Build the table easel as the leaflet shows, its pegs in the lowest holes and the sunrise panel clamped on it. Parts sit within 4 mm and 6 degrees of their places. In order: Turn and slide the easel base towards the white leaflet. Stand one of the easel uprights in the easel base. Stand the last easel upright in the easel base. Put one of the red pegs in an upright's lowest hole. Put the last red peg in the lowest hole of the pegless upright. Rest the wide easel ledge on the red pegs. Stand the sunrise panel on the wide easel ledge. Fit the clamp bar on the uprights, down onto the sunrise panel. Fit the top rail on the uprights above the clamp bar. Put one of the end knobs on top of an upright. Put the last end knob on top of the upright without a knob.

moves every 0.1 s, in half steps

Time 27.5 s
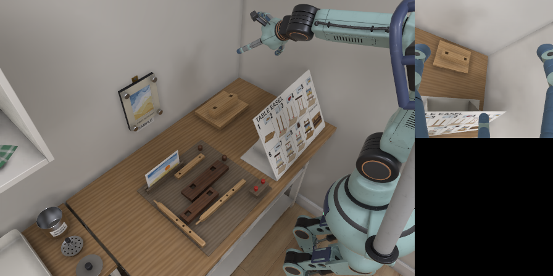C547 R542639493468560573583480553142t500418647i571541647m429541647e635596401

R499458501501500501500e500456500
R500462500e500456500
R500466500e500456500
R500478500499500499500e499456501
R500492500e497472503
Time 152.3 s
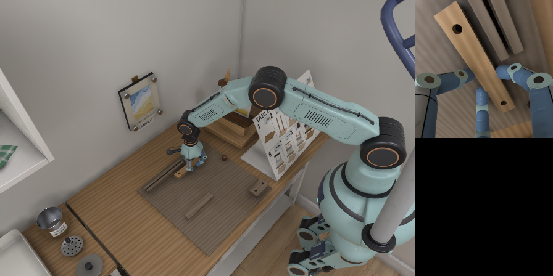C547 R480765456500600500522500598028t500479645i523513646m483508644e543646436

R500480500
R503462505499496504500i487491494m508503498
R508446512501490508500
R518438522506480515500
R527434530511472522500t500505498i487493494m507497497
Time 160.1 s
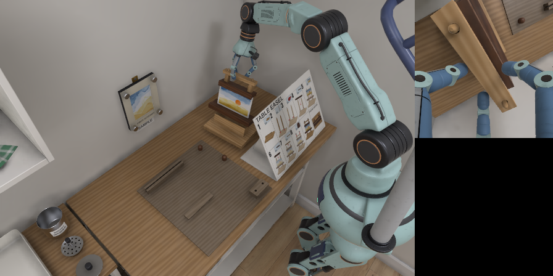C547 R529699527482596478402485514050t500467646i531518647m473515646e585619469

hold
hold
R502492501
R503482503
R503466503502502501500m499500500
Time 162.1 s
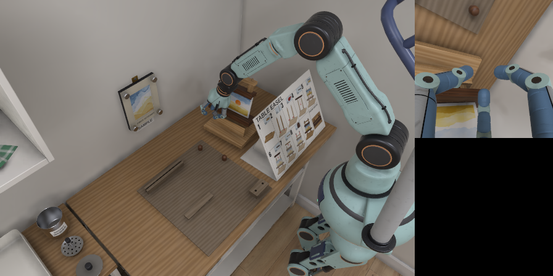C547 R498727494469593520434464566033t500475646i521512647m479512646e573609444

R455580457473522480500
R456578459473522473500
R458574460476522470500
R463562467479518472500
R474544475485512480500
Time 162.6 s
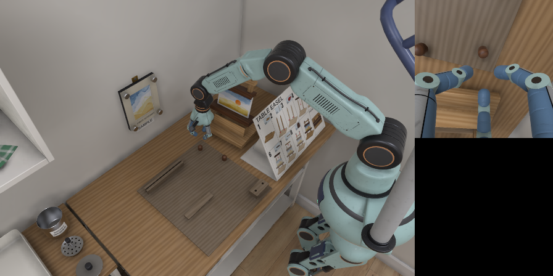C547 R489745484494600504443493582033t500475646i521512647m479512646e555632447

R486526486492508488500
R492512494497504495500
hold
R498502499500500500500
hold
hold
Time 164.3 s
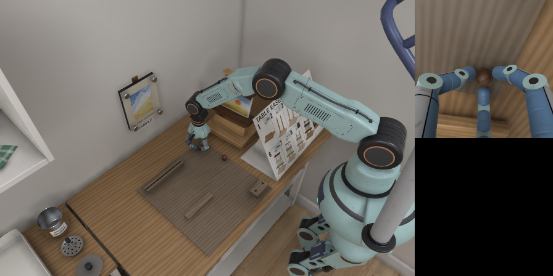C547 R487764482500600500446500584023t500481647i517510647m482510646e548649449

R500506500t500503500i498499499m503498500
Rt500502497i495497496m504498497
Rt500506495i491494493m509495494
Rt500508496i489494494m510494494
Rt500507497i490495495
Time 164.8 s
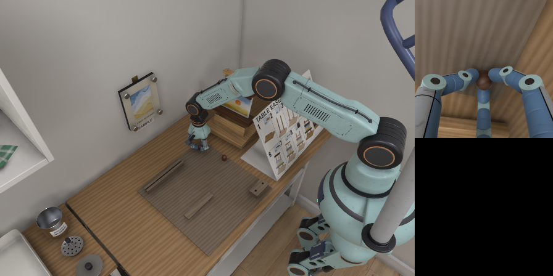C547 R487764482500600500446500584017t500484646i514508646m485508646e548649449

Rm509495495
hold
hold
R500490500
R502480501
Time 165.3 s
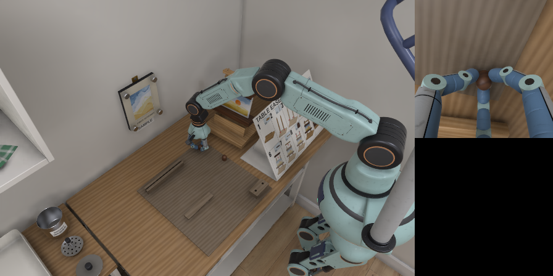C547 R487764482500600500446500584017t500484646i514508646m485508646e548649449

R503464505502500504500
R507448511504502508500
R516432518508504515500
R524424530514506524500
R529420540517508530500
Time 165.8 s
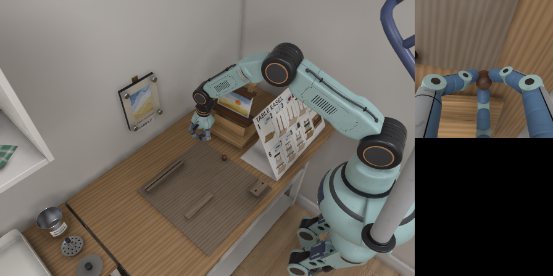C547 R490749486488599506449488585017t500484646i514508646m485508646e556632448

R533416545520508532500
R534418547518508528500
R533416545516508524500
R531416547512508517500
R531414547507508511500
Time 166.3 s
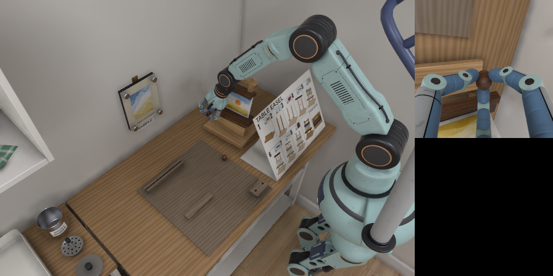C547 R497728498466591522460465585017t500484646i514508646m485508646e572611446

R529414547502508504500
R527414546499508502500
R527414546496508499500
R529412547493506496500
R529416550485504493500
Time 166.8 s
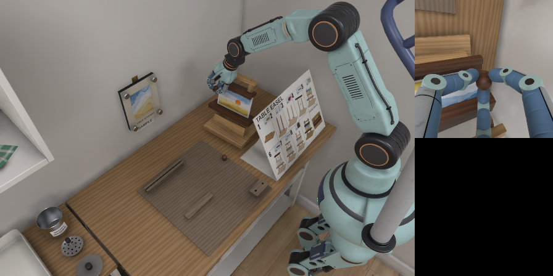C547 R506702512466591524468465588017t500484646i514508646m485508646e583603445

R531420554477502486500
R533434561468500482500
R533450566463496479500
R536468569463494479500i491495496
R536486563468494482500
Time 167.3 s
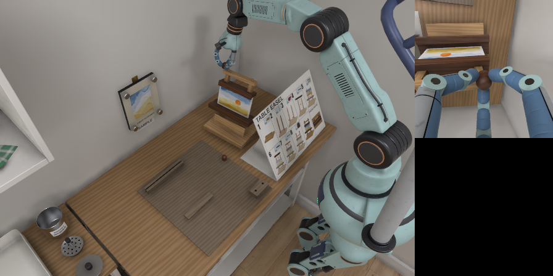C547 R515685528481598496463496593017t500484646i514508646m485508645e581616462

R525498544479496488500
R515502526488498493500
R508504512493498496500
R503504505
R500502503
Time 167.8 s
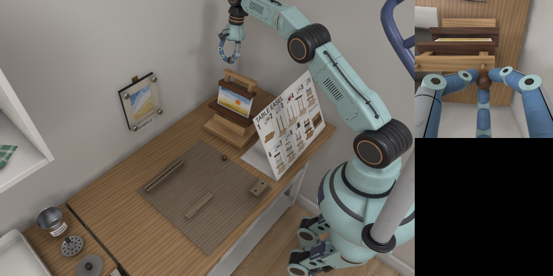C547 R520685534487598484461510592017t500484646i514508646m485508645e578633474

hold
R500500500
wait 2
R500502500
R498506499
R498510499
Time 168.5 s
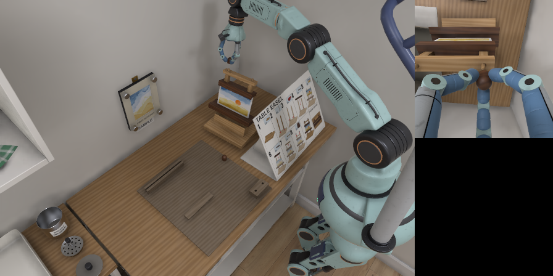C547 R520686534487598484461510591017t500484646i514508646m485508645e578633474

R498510499
R500510497
R498512496
R497512497497500500500
R498512499
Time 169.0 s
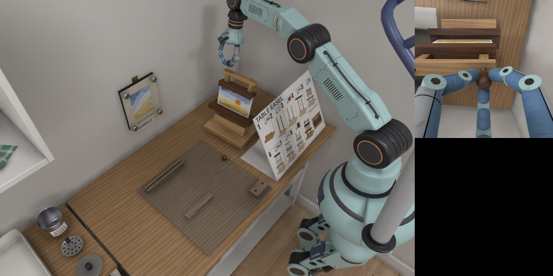C547 R519689534487598483461511591017t500484646i514508646m485508645e578632474

R500512500
R500510497
R497510497
R497512497
R498512499
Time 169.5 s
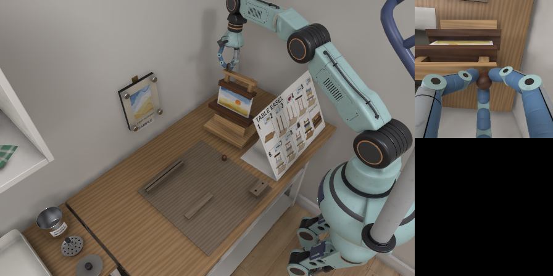C547 R519692533487598483461511591017t500484646i514508646m485508645e578632474

R498510499
R500510497
R500510497
R498506499
hold
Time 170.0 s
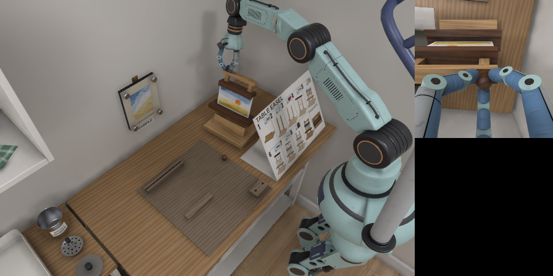C547 R519694533487598483461511591017t500484646i514508646m485508645e578632473

hold
Rt500504498i495497497m506497497
Rt500501500i499499500m501499500
Rt500498500i502501500m499501500
Rt500496500i503502500m497502500
Ri503502500
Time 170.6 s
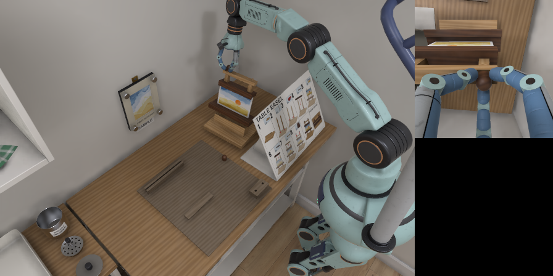C547 R519694533487598483461511591021t500482646i516508646m483509646e578632473

Rm498501500
Rt500498500i503502500
Rm499501500
Rt500498501m499501501
Rm499501501
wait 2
R502492501
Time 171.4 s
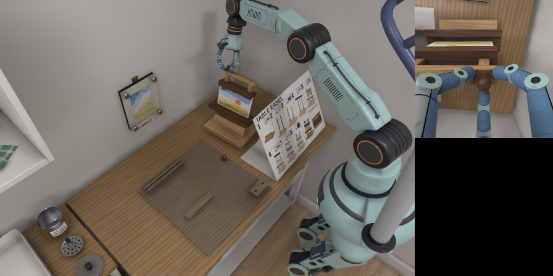C547 R519694533487598483461511591029t500477647i520511646m480511647e578632473

R503482503
R502468504502500501500
R499458502503500503500t500498500i501501501m498501500
R485456493511502506500
R471464481518504510500i501501500m499501500
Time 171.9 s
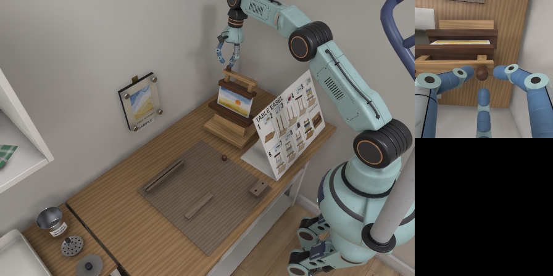C547 R518686533485598486461507592032t500476647i521512647m479512647e579628471

R457484461528506516500
R451510446535508521500
R461534434537506521500
R473554429534504518500
R485566428527500515500
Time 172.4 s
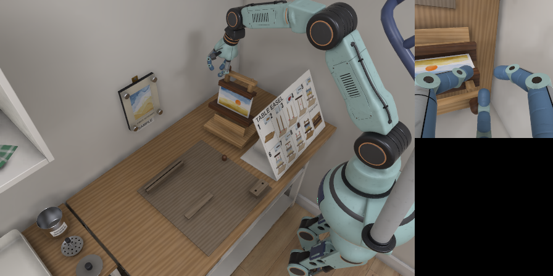C547 R507690519469593517468473591033t500475647i521512646m479512647e583605449

R491572430519498511500
R492574431512496505500
R495574431507494501500
R495576431504492501500
R498574433503492500500
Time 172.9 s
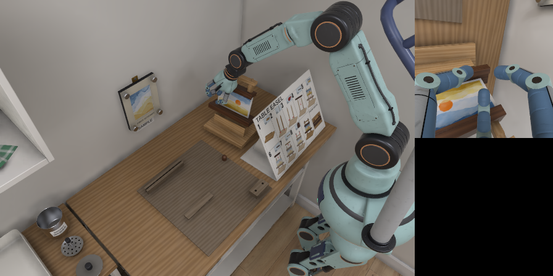C547 R504710500463589526466461585033t500475647i521512646m479512647e582601441

R505574434498492496500
R510572435495492491500
R515574435492492485500
R518574437487492479500
R520574438482492472500
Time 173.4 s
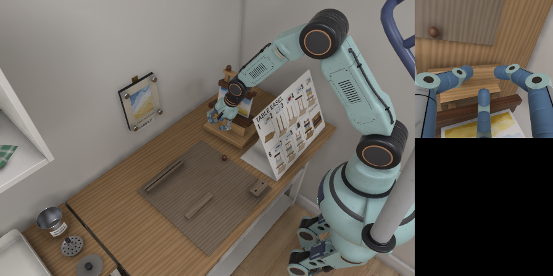C547 R508731482471594518456470585033t500475647i521512646m479512647e574606440

R520572441480494468500
R518566444480494468500
R514554455482494472500
R512540466487494479500
R508524481493496486500
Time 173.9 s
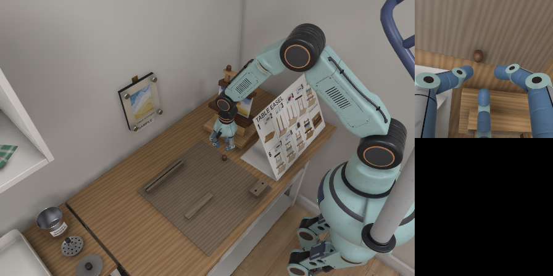C547 R513747469497600502446497584033t500475647i521512646m479512647e563617442

R503512490
R501506496500500497500
hold
hold
hold
R500508500
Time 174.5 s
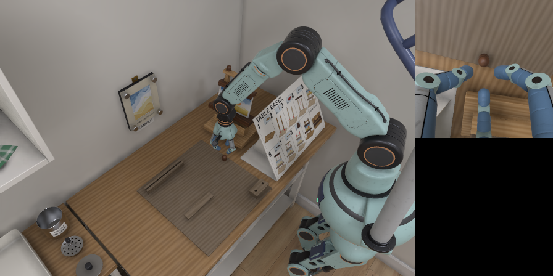C547 R514749467500600501446500584033t500475647i521512646m479512647e562618441

R500518500
R498530499
R497540500
R499546502
R500542500499500502500
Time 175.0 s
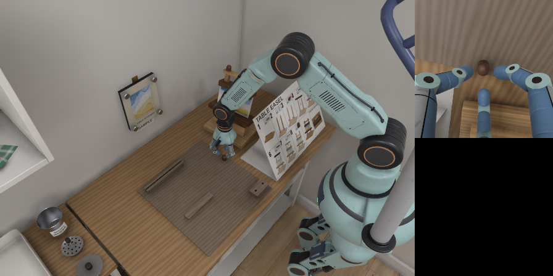C547 R513758467500600500446500584033t500475647i521512646m479512647e558624443

R500534500
R500528500500500500500t500507500i495497500m505497500
R500518500t500513500i490494500m510494500
R500512500t500513500i490494500m511494500
Rt500502499i498499499m503498499
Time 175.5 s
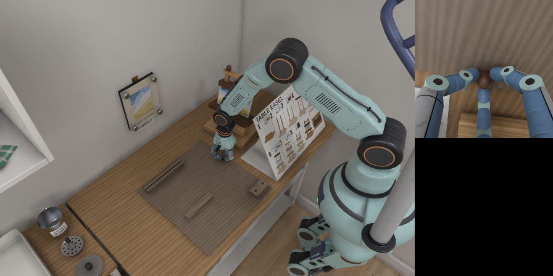C547 R513764467500600500446500584019t500484647i516509647m484509647e556629445

Rt500503497i495497496m506496495
Rt500506496i490496494m511493493
Rt500507496m511494494
hold
hold
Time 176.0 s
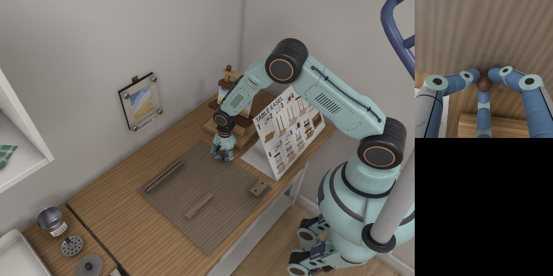C547 R513764467500600500446500584016t500486646i514507645m485509646e556629445

R500490500
R500478500
R500460500i491498496
R503446500
R502432501
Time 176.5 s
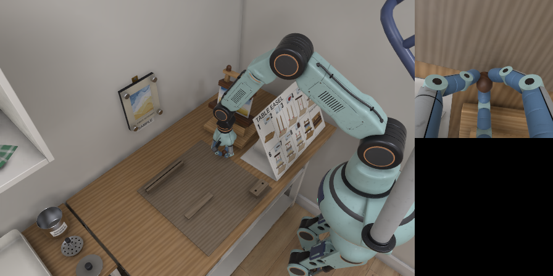C547 R513756467500600500446500584016t500486645i514507645m485509646e559623443

R502422504502500504500
R506416508507500514500
R511408512511500522500
R516404518517502530500i491498496m510492494
R521400525522502536500
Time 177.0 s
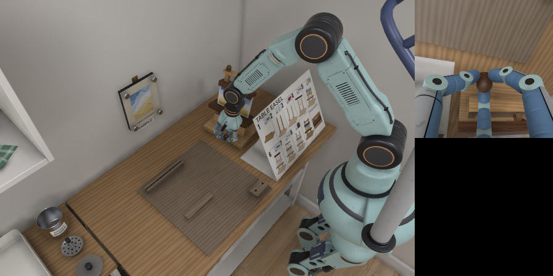C547 R515735470487599506447488584016t500486645i514507645m485509646e574605437

R522398526522502533500
R521400528520502527500
R522404533513502519500m512495494
R526408540508504512500
R533422554505506504500
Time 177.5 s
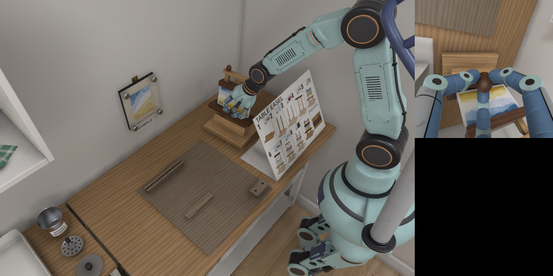C547 R521705479462589524456460580016t500485645i513509645m484508646e596590427

R539436566497510497500
R546450580489512491500
R549460588482512485500
R551466592470510480500
R550468591461508478500
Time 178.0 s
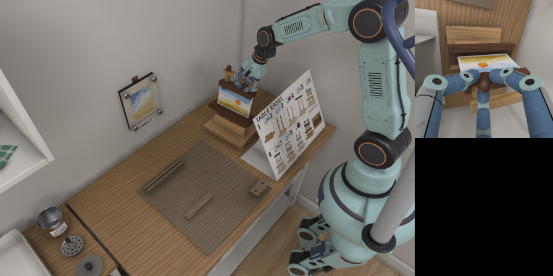C547 R534691500473595514461476589016t500485645i513509645m484508646e600590434

R545472584460504480500
R539476572461502481500
R530484548471500489500
R515492526482500493500
R508494512491500495500t499505498i493496497m513495494
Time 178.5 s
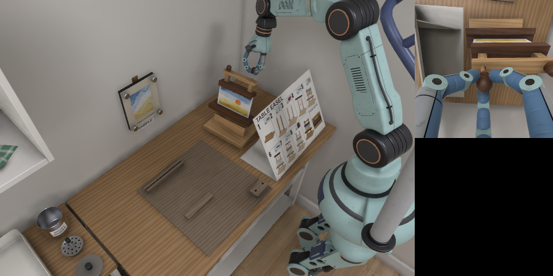C547 R543686516485598486461507592016t500485645i513509645m484508646e595601453

R503498505
R502500501498498499500
hold
Ri491497496
hold
